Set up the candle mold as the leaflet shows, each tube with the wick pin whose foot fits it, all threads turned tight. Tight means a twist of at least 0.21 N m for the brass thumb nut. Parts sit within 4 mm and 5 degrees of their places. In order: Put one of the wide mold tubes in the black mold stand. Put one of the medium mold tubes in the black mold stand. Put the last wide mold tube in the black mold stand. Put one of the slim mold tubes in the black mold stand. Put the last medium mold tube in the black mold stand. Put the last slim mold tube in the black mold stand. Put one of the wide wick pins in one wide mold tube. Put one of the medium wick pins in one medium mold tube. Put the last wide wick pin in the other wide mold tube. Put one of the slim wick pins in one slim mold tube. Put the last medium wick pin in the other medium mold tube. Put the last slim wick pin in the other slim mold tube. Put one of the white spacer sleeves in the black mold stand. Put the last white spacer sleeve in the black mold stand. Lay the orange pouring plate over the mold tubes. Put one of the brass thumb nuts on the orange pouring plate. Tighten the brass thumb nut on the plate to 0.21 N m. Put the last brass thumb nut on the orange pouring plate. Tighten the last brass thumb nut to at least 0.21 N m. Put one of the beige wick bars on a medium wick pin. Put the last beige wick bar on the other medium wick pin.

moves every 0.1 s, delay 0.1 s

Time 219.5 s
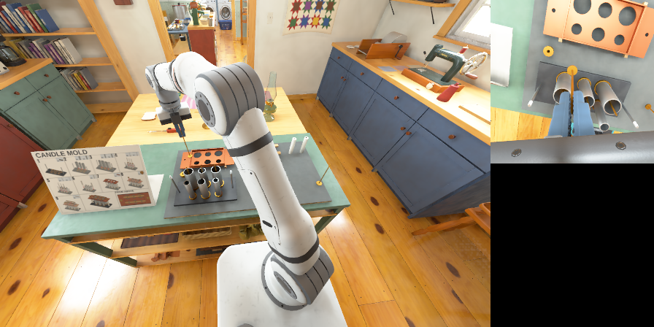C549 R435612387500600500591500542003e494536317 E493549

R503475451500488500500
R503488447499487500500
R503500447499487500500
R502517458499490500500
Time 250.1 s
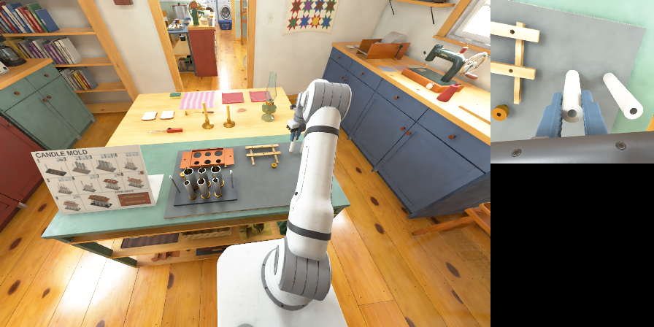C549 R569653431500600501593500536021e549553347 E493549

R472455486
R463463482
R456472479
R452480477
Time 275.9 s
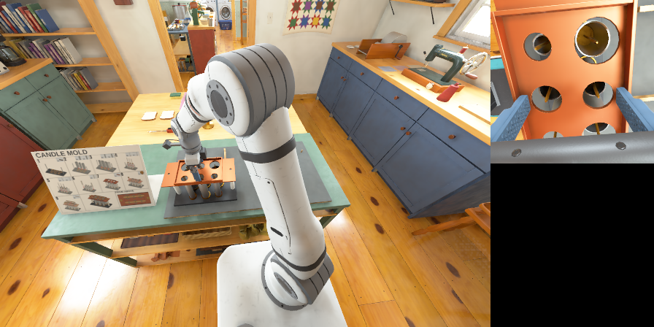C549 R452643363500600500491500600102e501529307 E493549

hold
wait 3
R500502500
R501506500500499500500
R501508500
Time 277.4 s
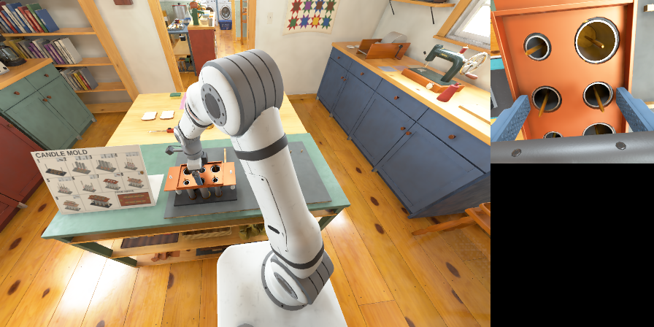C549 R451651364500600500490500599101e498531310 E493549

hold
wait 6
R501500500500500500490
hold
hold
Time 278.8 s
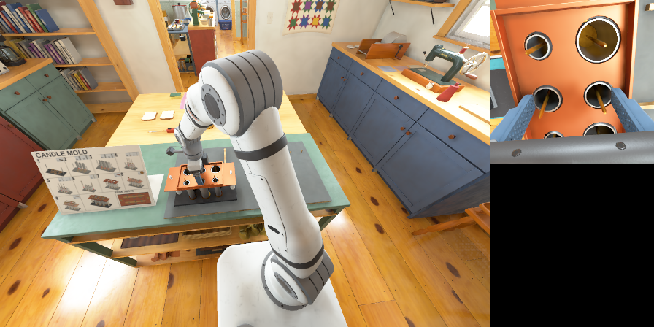C549 R452651363500600500490500599090e498531310 E493549

hold
hold
R500491500
R499481500500499500500
R496470502500496501500
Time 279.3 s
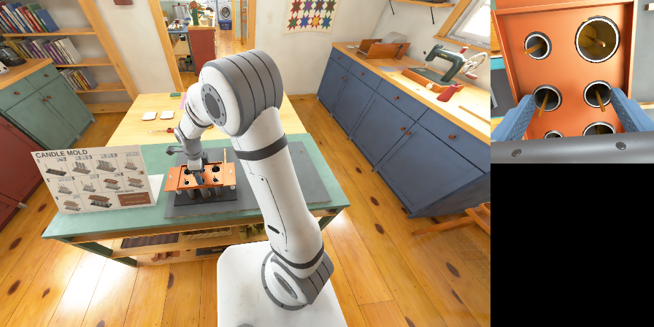C549 R452648364500600500490500599090e499530309 E493549

R490467506499490502500
R477478515496476504500
R465492523494463505460
R458502528493456506460
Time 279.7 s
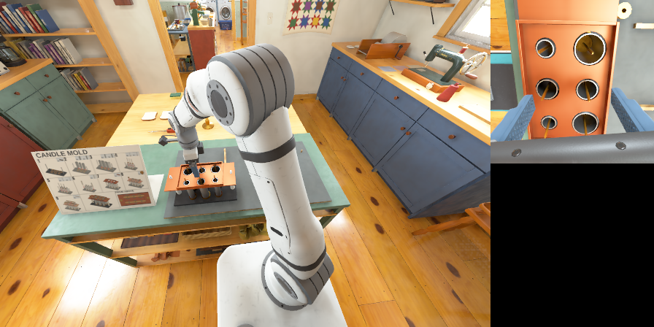C549 R447638367497600498473501596090e500530309 E493549

R457503528493454507460
R458503526493454508500
R459507526494456508465
R464520524494460507500
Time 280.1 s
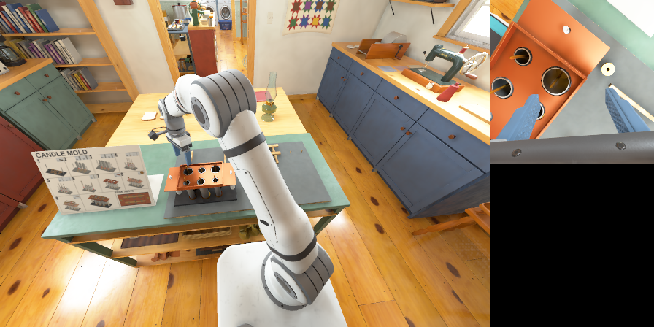C549 R428639379494598482416504554068e485548326 E493549

R471534520495467505500
R482547512497479504500
R491552505499491502500
R499550501
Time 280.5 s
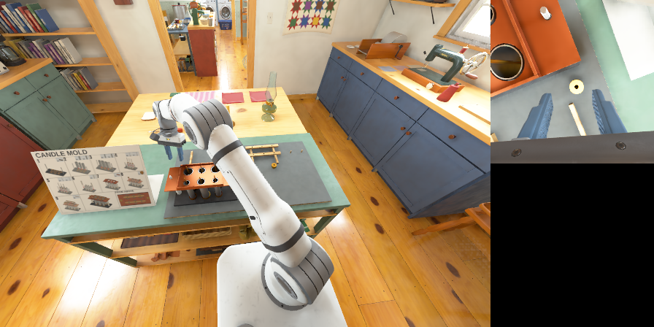C549 R418651386497597474402501517046e477563335 E493549

R500545500
R500534500
R500522499
R500510500
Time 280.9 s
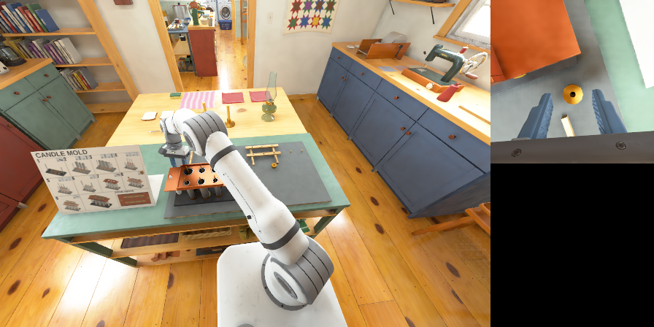C549 R417671386497596474401501516046e473573339 E493549

hold
hold
hold
hold
hold
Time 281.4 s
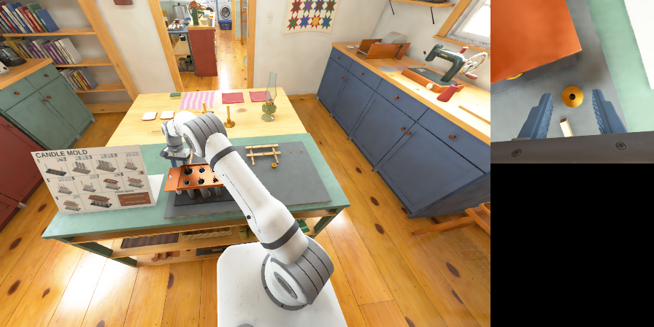C549 R417672386496597474401501516046e473573339 E493549

R500508499
R500517499
R500521499
R500518500
R501514500
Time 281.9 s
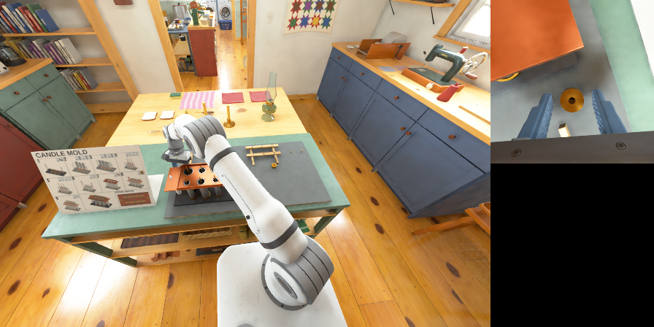C549 R417678386496596474401501516046e472576340 E493549

R500509500
R500505500
hold
hold
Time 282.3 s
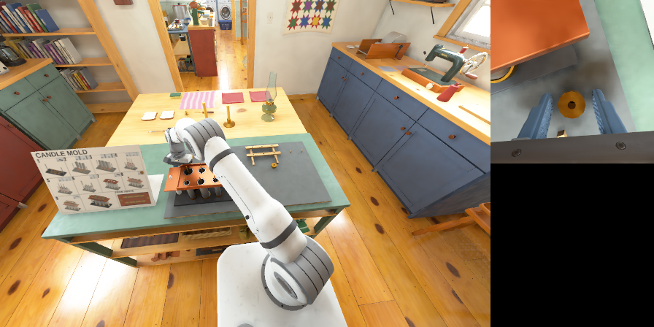C549 R417682386496597474401501516046e471579341 E493549

R500499500500499500472
hold
hold
hold
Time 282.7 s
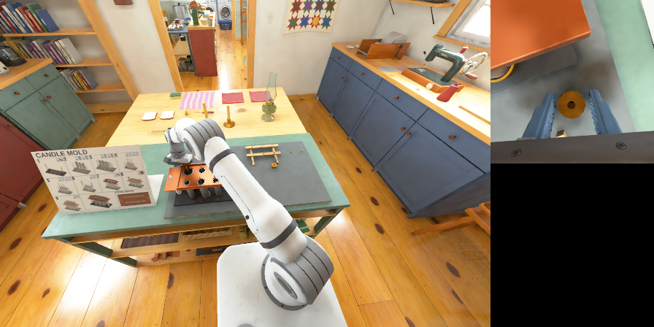C549 R417682386497597474401501515031e471579341 E493549

hold
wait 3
R501491500
R501479500
R500464500
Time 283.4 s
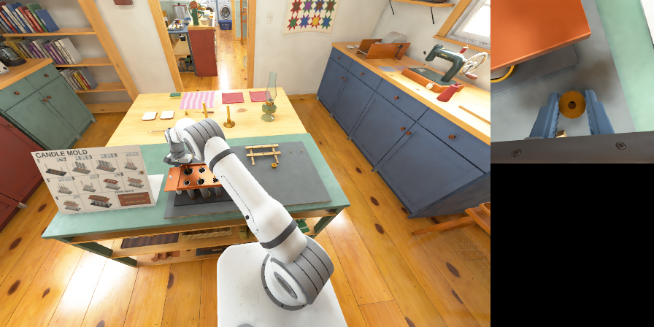C549 R417681386497596474401501515029e472578341 E493549

R500453500
R500446499
R500443498500499500500
R501444490500493500500
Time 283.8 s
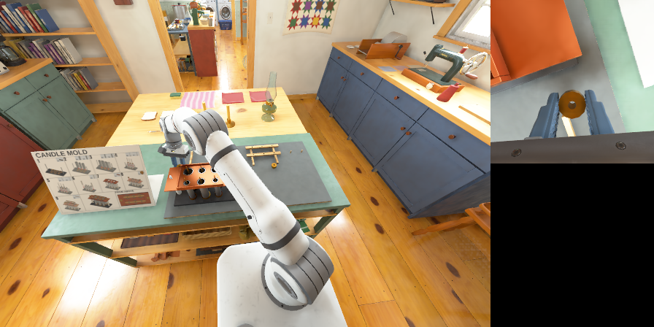C549 R417661386496597474401500515029e476566336 E493549

R502449479500484500500
R503462463500473500500
R503475452500465500500
R504486450500462499500
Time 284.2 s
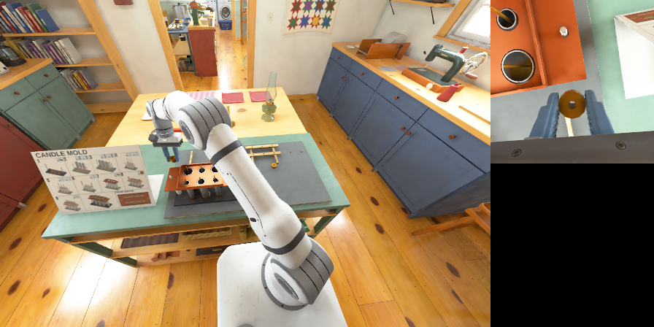C549 R418643378501597475400500493029e477556329 E493549

R504493455499465499500
R503504471499477499500
R501511487499489500500
R500510497
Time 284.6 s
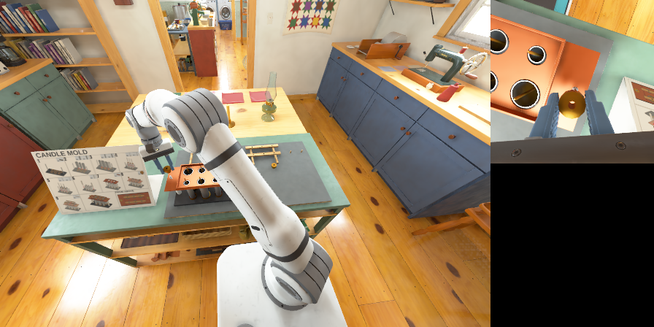C549 R419640361514597478414501449029e477548318 E493549

hold
hold
hold
R500504500
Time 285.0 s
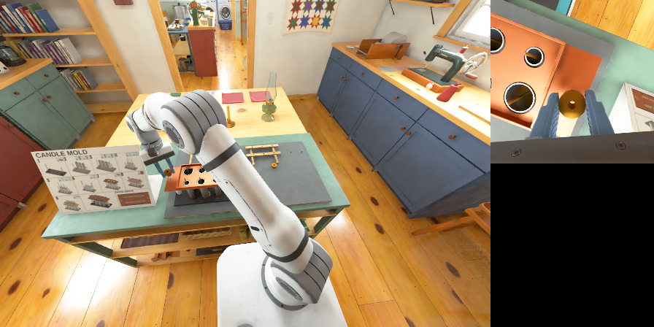C549 R419643360514596478415500447029e476548318 E493549

R501508499
R501509499
R500508500
R500508500
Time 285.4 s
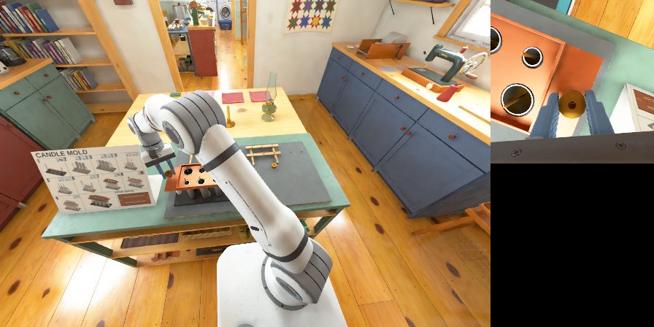C549 R419646359514596478415500447029e475549319 E493549

R500508500
hold
hold
R500502500500500500510
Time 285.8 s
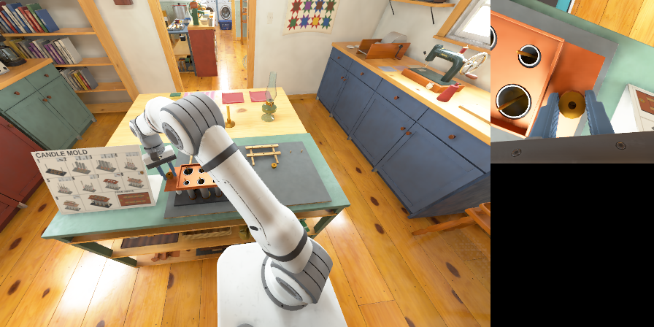C549 R419648360514596478415500447029e475550319 E493549

R500502500500500500507
R500501500
hold
hold
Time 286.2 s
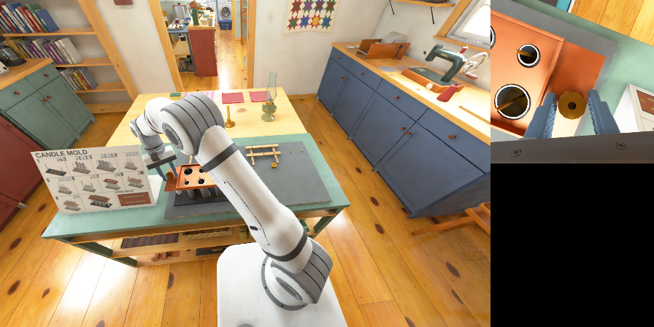C549 R419649360514596478415500447036e475550319 E493549

R500500500502500502500
R500500500505500503500
R500499500508500505500
R500499501510500506500
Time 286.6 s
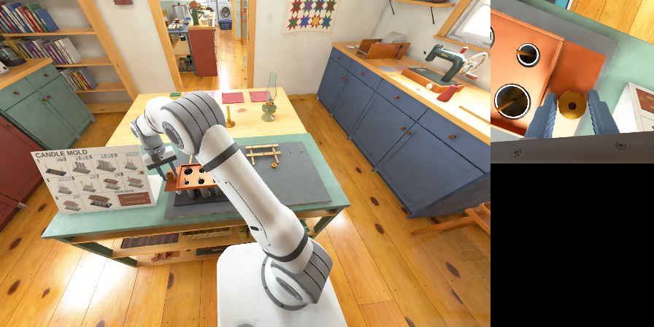C549 R419649360511598482415500447036e476547317 E493549

R499499501511501507500
R499499501510501506500
R499499500508500505500
R500499500505500503500
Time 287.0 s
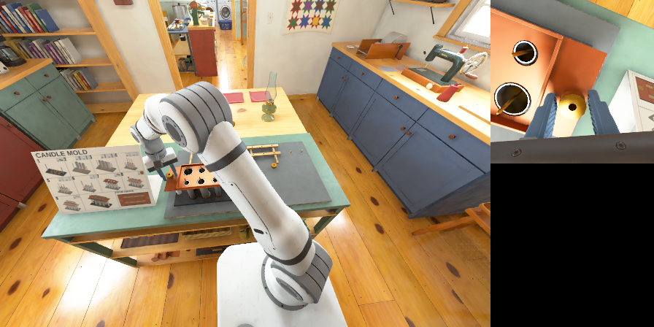C549 R419648360502600496415500448036e480542312 E493549

R500499500503500501500
hold
R500500500
R501500500500500500480
